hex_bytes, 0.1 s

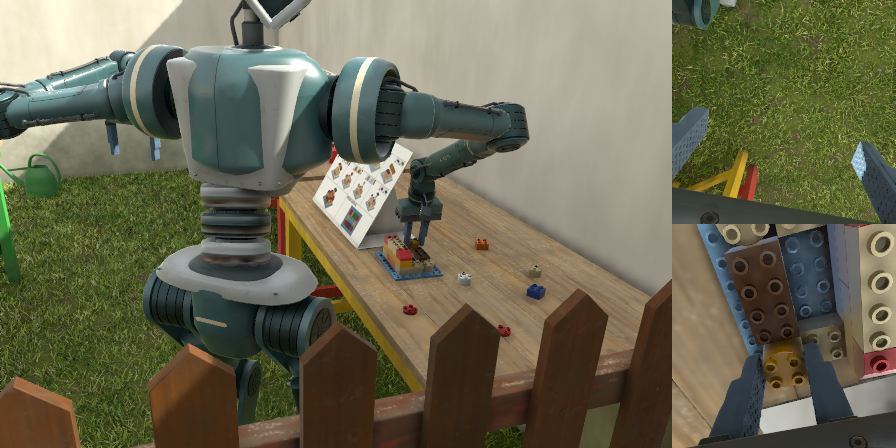R 220 607 1398, -4 99 15, -97 -1 -24, 30. L -485 371 1367, 0 100 0, -93 0 35, 110. Base. Camera 653, 1 37 93, 100 -2 0

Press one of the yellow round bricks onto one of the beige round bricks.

800800800800800800FFF800800800800800800000800800800
